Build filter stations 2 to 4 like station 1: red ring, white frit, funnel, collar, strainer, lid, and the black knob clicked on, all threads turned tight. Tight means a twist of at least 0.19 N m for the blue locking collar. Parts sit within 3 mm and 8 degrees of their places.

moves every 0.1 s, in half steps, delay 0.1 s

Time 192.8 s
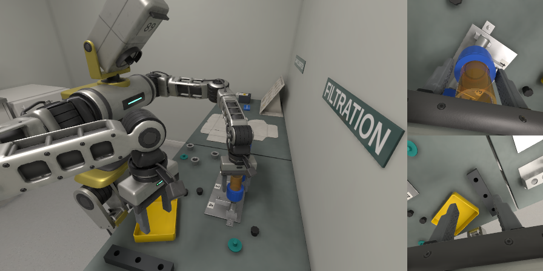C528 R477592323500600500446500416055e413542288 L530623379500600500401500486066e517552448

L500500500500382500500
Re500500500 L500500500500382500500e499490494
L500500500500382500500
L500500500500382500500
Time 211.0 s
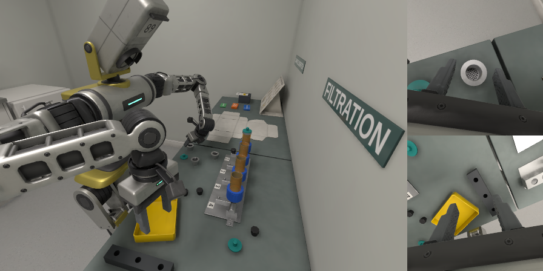C528 R477592323500600500446500416055e413543288 L483641489456577547574501567060e493562525

L500520500
hold
L500502500
hold
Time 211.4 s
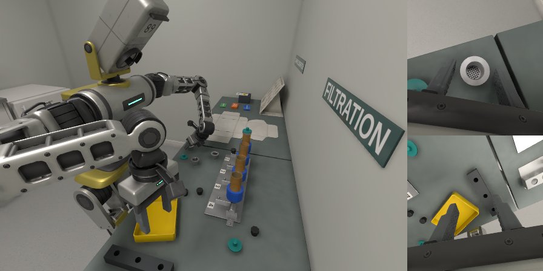C528 R477592323500600500446500416055e413543288 L483644489456577547574501567060e494563523

L500500500502500499476
hold
hold
hold
hold
L500500500500500500504
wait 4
L502480499
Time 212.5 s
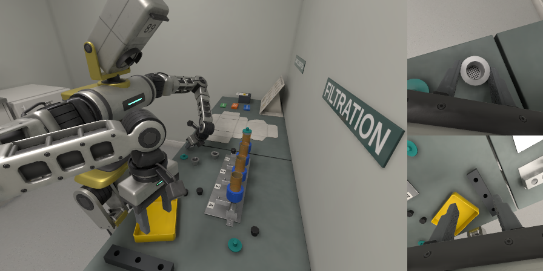C528 R477592323500600500446500416055e413543288 L483644489457576548574500567042e494564523

L504456495500496500500
L515434482500488500500
L528424468500480500500e506468499
L544426451500470500500e517476489
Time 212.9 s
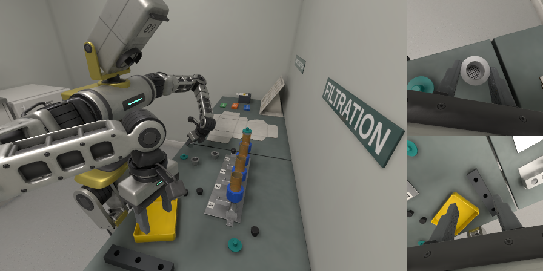C528 R476592323500600500446500416055e413543288 L484636488455577546572500570042e493561525

L554434441500464500500e528480476
L559444433501460502500
L566450429500456500500
L565454428500454500500
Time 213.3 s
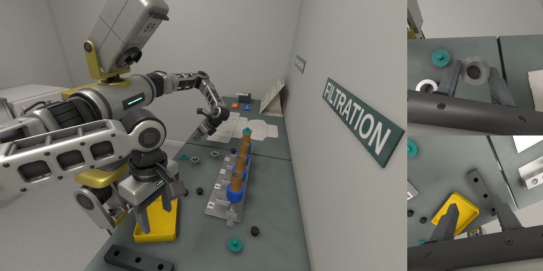C528 R477592323500600500446500416055e413542288 L495622476445577534553500585042e498556520

L565454428500456500500
L567454427500456500500
L568454428500456500500
L568454428500456500500
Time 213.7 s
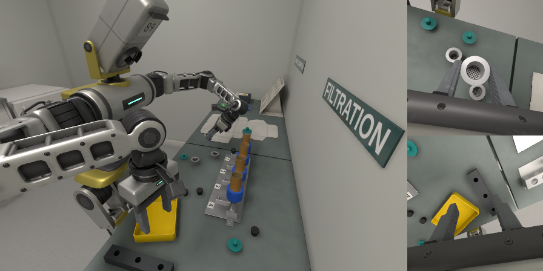C528 R476592323500600500446500416055e413542288 L510612461437576514522500598042e505554512

Re500500500 L568454428499456498500e528482455
L570454427499456498500
L570454427499456498500
L566458429500458500500
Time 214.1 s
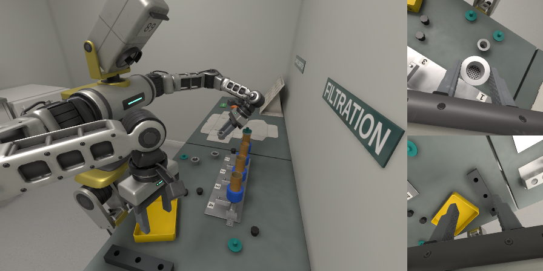C528 R477592323500600500446500416055e413542288 L525602446436577493489500599042e511551503

L565464435500460500500
L556478444500466500500
L544494455500474500500
L526510472499484498500
